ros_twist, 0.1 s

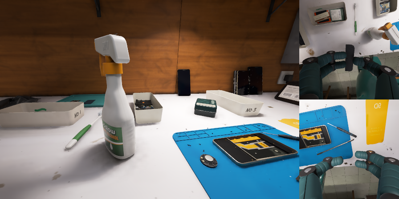R 381 -358 863, 0 -3 -100, 12 -99 3, 24, tips 0 -21 129, 12 20 131, -12 20 131. L 356 240 1043, 0 1 -100, -8 -100 -1, 13, tips 0 16 129, 12 -14 131, -12 -14 131. Base. Head 3 17. Camera 185 5 927, 95 5 -30, 5 -100 0

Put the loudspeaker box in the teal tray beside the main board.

right_twist: {linear: {x: 0.000, y: 0.000, z: 0.000}, angular: {x: 0.00, y: 0.00, z: 0.00}}
right_gripper: {position: 0.024}
right_thumb: {thumb_x: 0.000, thumb_y: 0.000, thumb_z: 0.000}
right_index: {index_x: 0.000, index_y: 0.000, index_z: 0.000}
right_middle: {middle_x: 0.000, middle_y: 0.000, middle_z: 0.000}
left_twist: {linear: {x: 0.000, y: 0.000, z: 0.000}, angular: {x: 0.00, y: 0.00, z: 0.00}}
left_gripper: {position: 0.000}
left_thumb: {thumb_x: 0.000, thumb_y: 0.000, thumb_z: 0.000}
left_index: {index_x: 0.000, index_y: 0.000, index_z: 0.000}
left_middle: {middle_x: 0.000, middle_y: 0.000, middle_z: 0.000}
cmd_vel: {linear: {x: -0.014, y: 0.097}, angular: {z: 0.00}}
head: {pan: 0.00, tilt: 0.00}
